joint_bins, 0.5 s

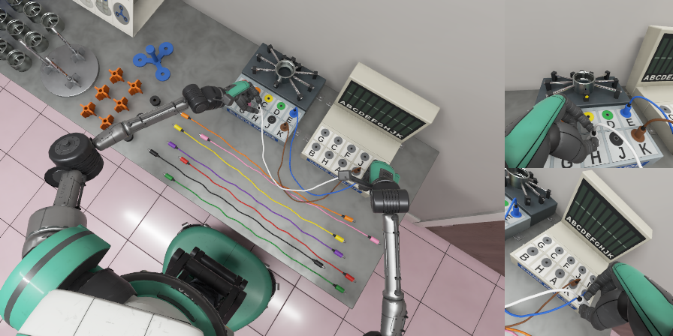R joints 59 46 -51 92 53 -77 31, 572 -228 982, -14 1 -99, 99 8 -14, 0, tips 15 36 124, 16 58 125, 7 45 63, -10 43 56, -22 42 51. L joints 54 44 -63 77 73 -29 43, 632 153 902, 9 -65 -76, -99 -12 -1, 2, tips 14 -35 124, 16 -58 126, 7 -45 63, -10 -43 56, -22 -41 51. Torso joints 313. Base. Camera 275 -58 1877, 18 12 -98, 54 -84 0

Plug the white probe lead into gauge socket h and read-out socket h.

121 145 95 154 64 119 142 0 128 128 128 128 128 128 128 128 128 128 128 128 128 128 128 128 128 128 128 128 128 128 0 128 128 128 128 128 128 128 128 128 128 128 128 128 128 128 128 128 128 128
